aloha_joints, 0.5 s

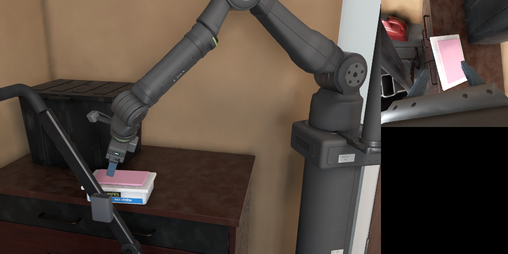R joints -99 62 69 134 -50 52, 35 681 155, 53 22 -82, 84 -26 47, 80. Camera -967 648 563, 94 -18 -30, -19 -98 0
[-1.731, 1.076, 1.204, 2.339, -0.880, 0.903, 0.72]

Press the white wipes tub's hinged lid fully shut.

[-1.741, 1.037, 1.213, 2.359, -0.908, 0.882, 0.72]
